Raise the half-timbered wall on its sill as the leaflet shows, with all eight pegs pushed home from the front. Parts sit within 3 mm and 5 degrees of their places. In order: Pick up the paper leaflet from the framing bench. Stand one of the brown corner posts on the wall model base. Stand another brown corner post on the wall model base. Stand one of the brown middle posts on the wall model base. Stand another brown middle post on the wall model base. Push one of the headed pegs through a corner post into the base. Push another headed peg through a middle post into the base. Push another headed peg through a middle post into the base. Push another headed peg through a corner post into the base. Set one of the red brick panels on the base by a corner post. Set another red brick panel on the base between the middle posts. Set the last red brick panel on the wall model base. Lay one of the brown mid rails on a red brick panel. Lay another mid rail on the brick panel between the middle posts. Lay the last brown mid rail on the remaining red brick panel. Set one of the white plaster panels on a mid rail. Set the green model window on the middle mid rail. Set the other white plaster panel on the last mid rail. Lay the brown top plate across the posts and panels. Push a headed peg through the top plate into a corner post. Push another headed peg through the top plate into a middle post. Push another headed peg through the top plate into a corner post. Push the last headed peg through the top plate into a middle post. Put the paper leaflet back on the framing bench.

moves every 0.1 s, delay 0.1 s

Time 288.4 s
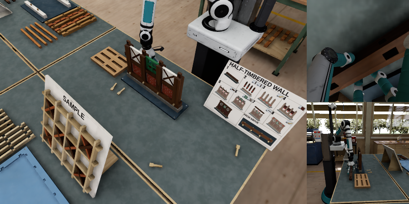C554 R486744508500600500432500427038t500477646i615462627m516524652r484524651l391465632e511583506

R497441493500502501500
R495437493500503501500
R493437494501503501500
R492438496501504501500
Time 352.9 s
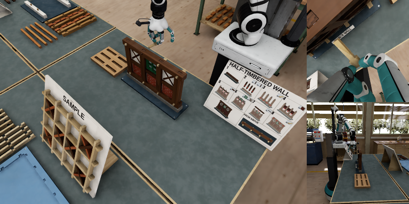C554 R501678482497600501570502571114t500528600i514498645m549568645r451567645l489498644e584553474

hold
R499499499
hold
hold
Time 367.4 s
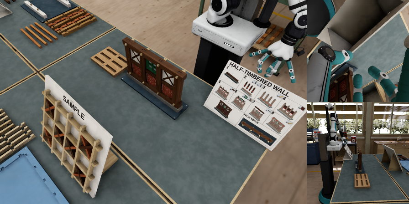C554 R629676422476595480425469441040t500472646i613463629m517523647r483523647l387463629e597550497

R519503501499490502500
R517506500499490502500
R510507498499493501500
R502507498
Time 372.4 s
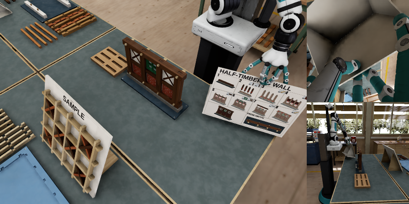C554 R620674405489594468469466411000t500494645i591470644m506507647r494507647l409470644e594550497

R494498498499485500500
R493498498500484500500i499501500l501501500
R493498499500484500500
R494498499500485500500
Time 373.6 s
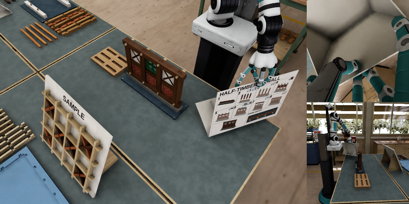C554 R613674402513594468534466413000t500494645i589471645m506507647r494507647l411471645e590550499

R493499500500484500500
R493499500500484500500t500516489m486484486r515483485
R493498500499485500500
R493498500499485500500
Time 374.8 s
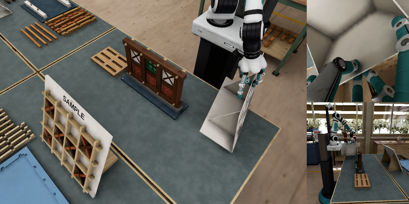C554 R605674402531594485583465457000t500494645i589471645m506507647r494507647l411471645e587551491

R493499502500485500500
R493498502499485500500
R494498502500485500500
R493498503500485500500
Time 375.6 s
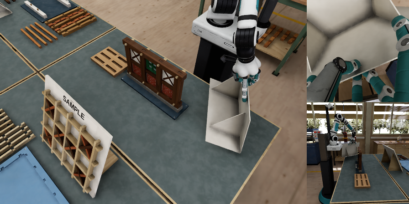C554 R600674403535594500594465499000t500494645i589471645m505508647r493506647l411471645e585553484

R493498509500484500500r518485484
R493498512500483500500t500514490m490480485
R494499515500482500500t499510493m493476484r522484482
R494499519501481500500t499506496m496474484
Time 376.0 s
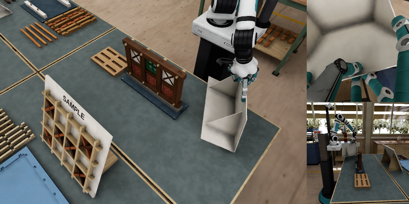C554 R597673405534594506592466519002t500500642i589471645m499513647r489508649l412457642e585553483

R494499522502479500500t498503499m498473485r527483481
R495500525502477500500t500507494m498475486r522480483
R495502529502475500500t500505495
R494503532501472500500t500504496r528475480
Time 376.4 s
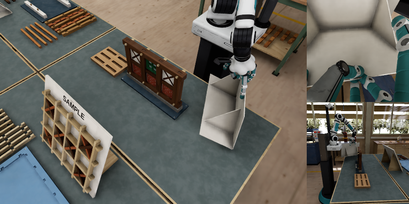C554 R596673410532594511588466534021t500506638i589471645m489523646r479514652l415449641e585553484

R494505535501468500500t500501500m506466487r531475479l492522503
R494507538501464500500t500500501
R493508539501460501500
R500499501500500500500r533474478
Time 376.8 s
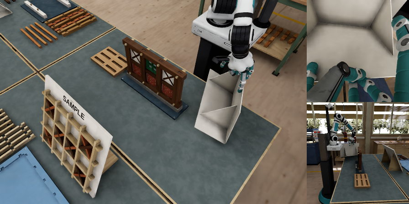C554 R595673416532594513584466542031t500510635i589471645m487529646r475515653l438452648e585552487

R501499498500503500500
Rm504474490r529477480
Rt500502498m505478491
Rt500502499
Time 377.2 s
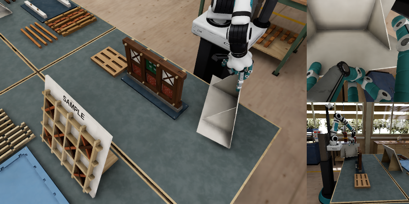C554 R595673415534594510588465531018t500508636i589471645m488514642r478508651l437454649e585552488

hold
R499499505
R500499504
R499500503
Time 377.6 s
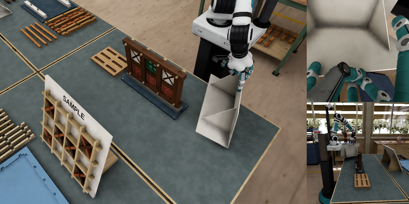C554 R595673415533594511587465536021t500509635i589471645m486515642r476509651l437454649e585552488

R499500503
R499499503
R500499502
Rm507476491
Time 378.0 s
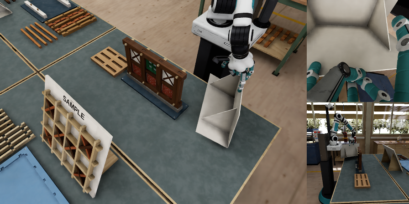C554 R596674415533594512586465536021t500509635i589471645m486515642r477509651l438454649e585552487

R500499502
R500499502
hold
hold
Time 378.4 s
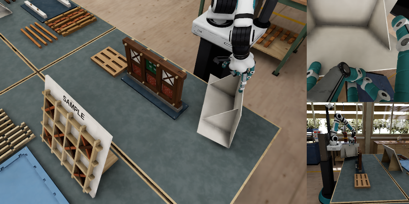C554 R597674414533594513586465537020t500509636i589471645m487515643r477509651l438454649e585552486

R498500502
R498502503
R498503503
R498504502
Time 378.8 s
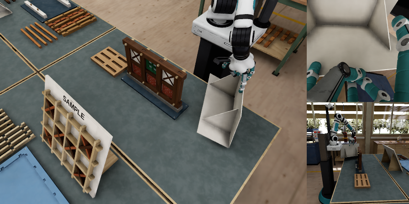C554 R597675414533593513586464537020t500509636i589471645m486515642r477509651l438454649e585552486

R498504502498493501500
hold
R499503503
hold
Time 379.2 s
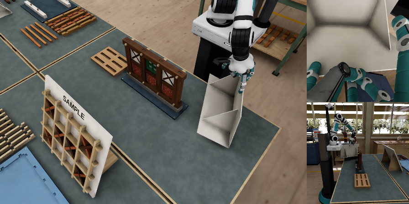C554 R597675414533593513585464538020t500509635i589471645m487515642r477509651l438454649e585553485

hold
Rr513493494
Rm504485496r502508501l484510499
Rr504510501
Rr504510501
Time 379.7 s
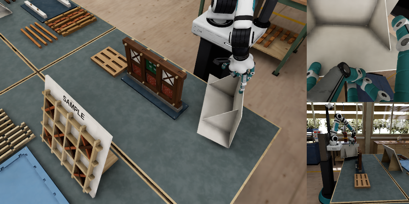C554 R597675414533594513585465539024t500510635i589471645m485516642r475512652l436455649e585553485

Rm507483496r503509500l487507499
Rr501507500
Rm504490498r500507500l491505499
hold
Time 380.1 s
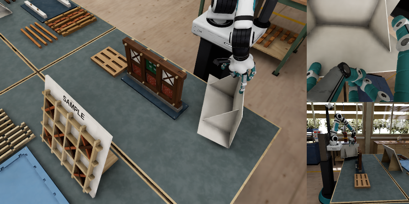C554 R596676414532594513585465540029t500510635i589471645m484517642r472520652l437455649e585553485

R499501502
hold
hold
R502500501
R504500501
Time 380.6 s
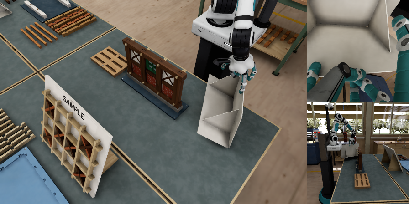C554 R597676414532594513584465541030t500510635i589471645m484517642r472524652l437455649e585553485

R505500500r496505500
R505499500
hold
R501499501l492506500
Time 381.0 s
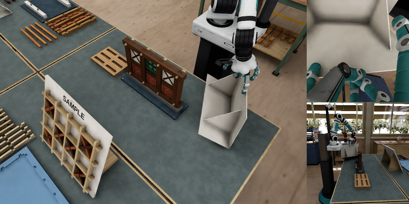C554 R599676414532594513584466542033t500510635i589471645m484516642r469527652l435456649e586553485

hold
Rm505491499
hold
R499499502
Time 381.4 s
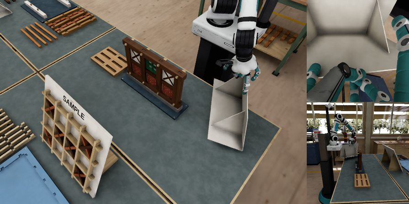C554 R599676414532594514584465542034t500510635i589471645m484516641r469528652l435456649e586553484

Re500496496
Re500492493
Re500489491
Re499489489
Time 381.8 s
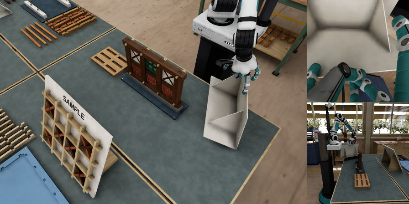C554 R599676414532594514584465542034t500510635i589471645m484516641r469529652l435456649e586551483

Re499487488
Re499486486
Re499486485
Re499486486
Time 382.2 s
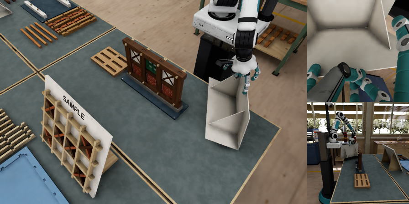C554 R599676414532594514584465542031t500510635i589471645m486513642r468528652l431459649e585545477

Rl496503499e499487486
R500499501500500500500l495503499e500499498
Rl494503499e501506506
Rl494503499
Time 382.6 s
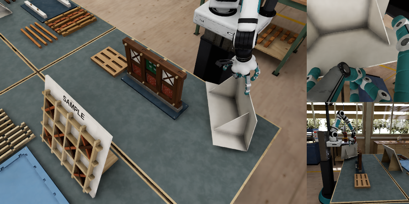C554 R599676414532594514584465542031t500509636i589471645m487512641r468528652l426463648e585541473

R500497502l494503499
Rl494503499
Rl494503499
Rl494503498
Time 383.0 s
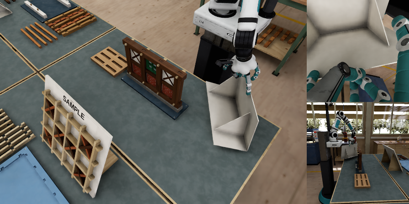C554 R599676414532594514584465542031t500509636i589471645m487512641r468529652l420466647e585542474

Rl494503498
Rl494503498
Rl494503498
Rl494503498
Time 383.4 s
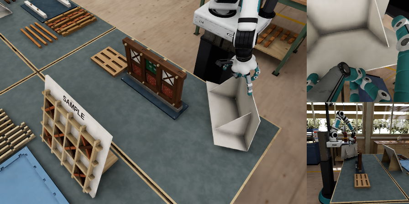C554 R599676414532594514584465542031t500509636i589471645m487512641r468529652l414470646e585542474

Rl494503498
Rl495503498
Rl495503498
Rl495503498
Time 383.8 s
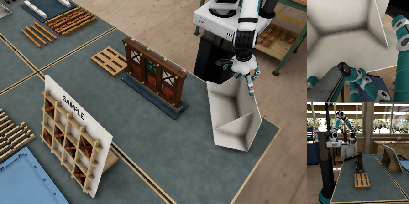C554 R599676414532594514584465542031t500509636i589471645m487512641r468529652l408473644e585542474

Rl494503497
Rl494503497
Rl495502497
Rl495502497
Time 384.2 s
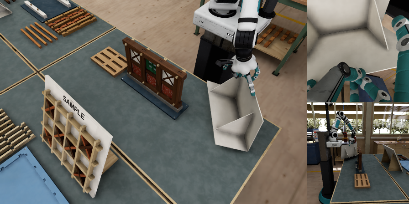C554 R599676414532594514584465542031t500509636i589471645m487512641r468529652l403476641e585542474

Rl495503497
R500500501l495503497
R500502501r500500499l495503497
R499503501l495502497
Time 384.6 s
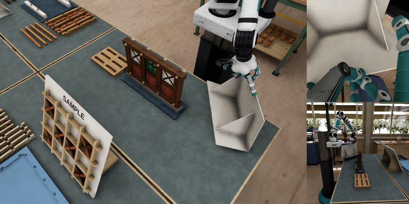C554 R599676414532594514584465542031t500509636i589471645m487512641r468530652l398479638e585542474

R497503502l494503496
R495504502r502497499l494503496
R492504502r503494499l494503496
R489504502r504492499l495502497
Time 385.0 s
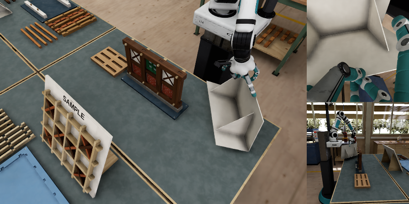C554 R597677414532594514584465542033t500509636i589471645m487512641r467532651l393481635e584543473

R487504502
R486504502r500500501l498501498
R484503502r500506500l498501499
R483504503r502508499
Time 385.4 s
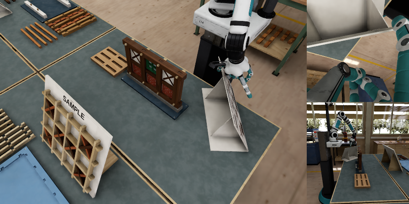C554 R592679414532594514584465542029t500509636i589471645m487512641r470526651l389483632e582544472

R483504503r502508499
R484504502r501507499
R484505502r500506498
R484505503
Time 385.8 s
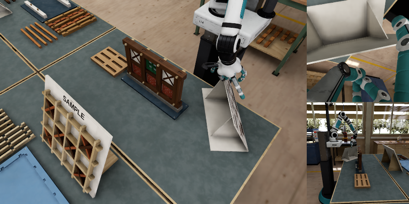C554 R584681414532594514584465542032t500509636i589471645m487512641r472535650l387483631e579545471

R484505502r500501498
R485505502r501499498
R486506502
R488505502
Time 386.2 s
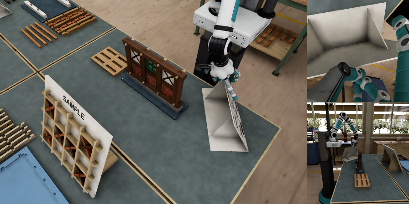C554 R578684415532594514584465542033t500509636i589471645m487512641r473537647l387483631e576546468

R489504502
R491504502
R493503502
R494500502
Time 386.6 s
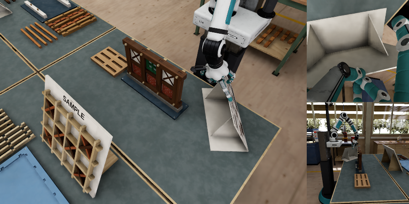C554 R573686415532594514584465542032t500509636i589471645m487512641r473536646l387483631e573548467

R494497502l499499499
R496495502l498499498
R498494501l497498497
hold
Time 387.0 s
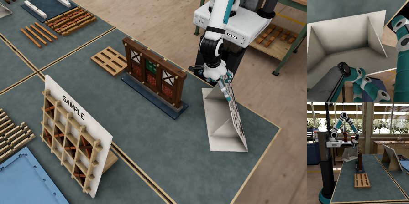C554 R571685415532594514584465542032t500509636i589471645m487512641r473536646l385483630e573547467

R500498502
hold
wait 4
R501499502
hold
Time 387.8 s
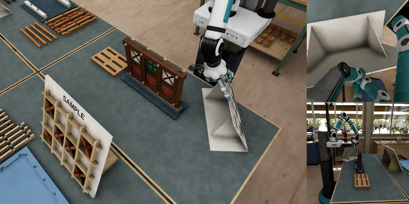C554 R571685415532594514584465542032t500509636i589471645m487512641r473536646l383482628e573547468

hold
hold
R499496502
R499489502e500491501
R500482502e500483500
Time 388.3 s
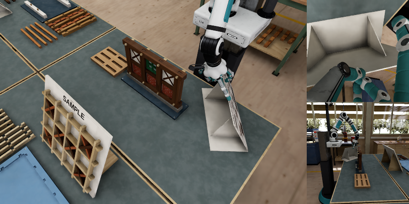C554 R571684416532594514584465542032t500509636i589471645m487512641r473536646l383482628e573547468

R500479501e500480498
R500483501e499483498
R500490501e500490498
hold
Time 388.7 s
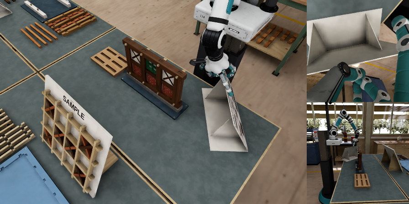C554 R571676415532594514584465542032t500509636i589471645m487512641r473536646l383482628e573539468

hold
R500499502
hold
Rt500496502i513496493m509497502r504495501l501496501
R502499498500506500500t500475509i523492484m524504505r514481500l504483501
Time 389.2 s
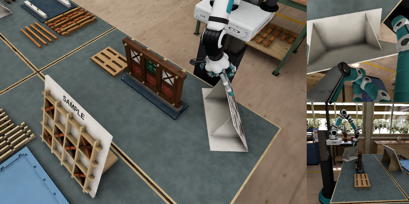C554 R571676415532594514584465542032t500509636i589471645m487512641r473536646l383482628e573538468

R505500494500515500500t500471509i518494488m526509505r512485500
R507501490500523501500t500472507i513496490m521508503r506492499l502489500
R509501488500528501500t500483503m512509501l501495500
R509503490500525500500l500498500
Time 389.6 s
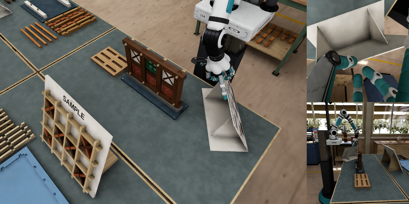C554 R573676412533594508591466524028t500481645i610464631m510518646r484522647l387466629e573538468

R507505495500519500500t500496501m504503501
R505507498500511500500
R504506500500504500500
R503503502
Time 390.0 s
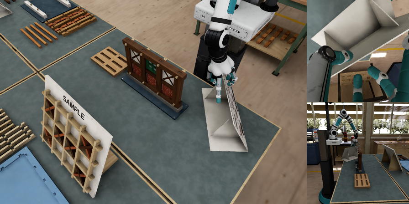C554 R576679408534594498594466497040t500472646i613464629m516522647r483523647l387463629e574538468

hold
hold
hold
R503506501
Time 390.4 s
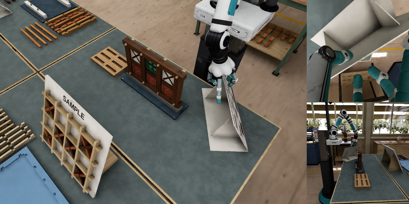C554 R577680409534594498594466496040t500472647i613464629m517522647r483523647l387464629e574539467

R507513500
R510516500
R509515501
R507512502500501499500
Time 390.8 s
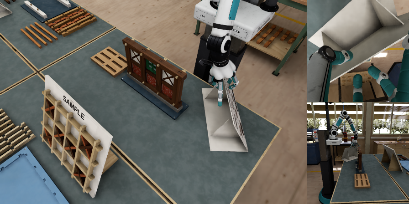C554 R580685408534594499594466496040t500472647i613464629m517522647r483523647l387464629e574541463

R505507502
R502503501
hold
hold
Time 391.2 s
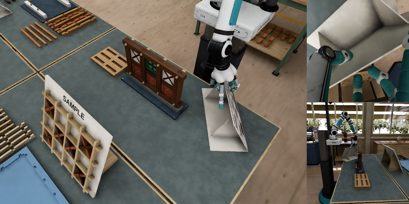C554 R582689408535594499594465496040t500472647i613464629m517522647r483523647l387464629e574543460

hold
Rt500503500m498497500r502497500
Rt500505500m497496500r503496500
Rt500505500m497496500r503496500
Rt500505500m497496500r503496500
Rt500505500m497496500r503496500
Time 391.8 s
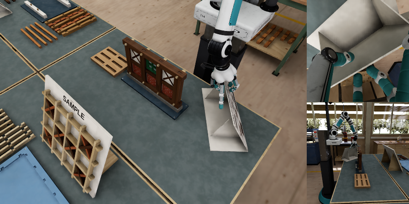C554 R582689408535594498594465496032t500477647i613464629m514519647r486520647l387464629e574543460

Rt500505500m497496500r503496500
Rt500505500m496495500r503496500
Rt500505500m496495500r503495500
Rt500505500m496495500r503495500
